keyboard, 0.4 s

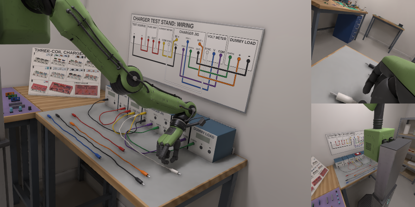R 104 514 882, 4 97 -24, -67 -15 -72, 6, tips 17 32 107, 18 62 108, 6 43 74, -10 40 66. Base. Camera 536, 3 31 95, 99 -11 0

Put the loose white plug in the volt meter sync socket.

> d3 f19 s4 i2 q5 l5
